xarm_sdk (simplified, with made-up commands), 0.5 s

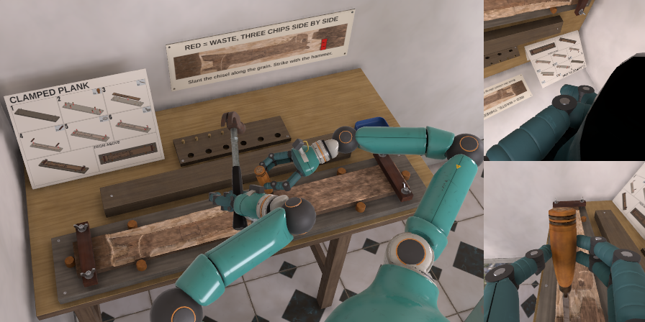R 512 -236 198, 52 78 -35, 84 -55 0, 24, tips 0 -22 144, 12 20 146, -12 19 146. L 498 -30 353, 88 0 -47, 28 80 52, 0, tips 0 4 140, 12 33 61, -12 32 57. Base. Camera -7 528 1376, 40 -50 -77, -78 -62 0
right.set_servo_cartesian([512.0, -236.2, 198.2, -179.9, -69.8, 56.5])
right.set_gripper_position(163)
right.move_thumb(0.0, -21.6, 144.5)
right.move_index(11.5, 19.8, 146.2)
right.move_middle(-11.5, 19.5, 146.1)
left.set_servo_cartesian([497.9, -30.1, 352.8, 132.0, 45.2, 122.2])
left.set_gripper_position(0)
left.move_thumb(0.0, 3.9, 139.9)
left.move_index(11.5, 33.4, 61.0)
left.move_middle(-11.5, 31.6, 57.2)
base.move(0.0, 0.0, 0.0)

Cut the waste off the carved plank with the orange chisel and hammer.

right.set_servo_cartesian([509.6, -235.3, 204.9, -179.9, -69.8, 56.6])
right.set_gripper_position(62)
right.move_thumb(0.0, 7.1, 130.6)
right.move_index(11.5, -3.4, 137.0)
right.move_middle(-11.5, -3.0, 137.0)
left.set_servo_cartesian([485.7, -32.4, 331.1, 132.4, 40.2, 120.9])
left.move_thumb(0.0, -1.5, 137.4)
left.move_index(11.5, 9.4, 23.2)
left.move_middle(-11.5, -11.9, 19.6)
base.move(0.0, -0.1, 0.0)
